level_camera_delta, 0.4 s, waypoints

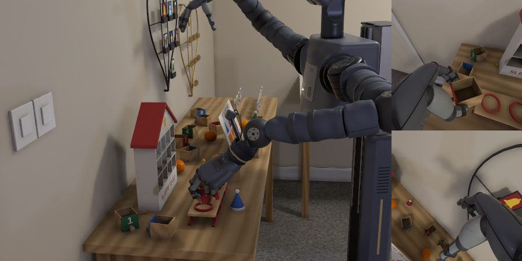R 2 178 1925, 0 100 0, -100 0 -7, 96, tips 15 -12 123, 21 106 124, 4 106 125, -13 107 122, -28 104 102. L 9 533 1223, -14 86 49, 90 -9 42, 45, tips 15 -16 124, 23 -77 125, 6 -77 125, -10 -43 56, -22 -42 51. Base. Camera 667, -1 29 96, 100 4 0

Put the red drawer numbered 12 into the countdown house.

R500500500t500500500 L466444582503448508486t501483497i499510499m500509498r500500500l501501501 B500500500
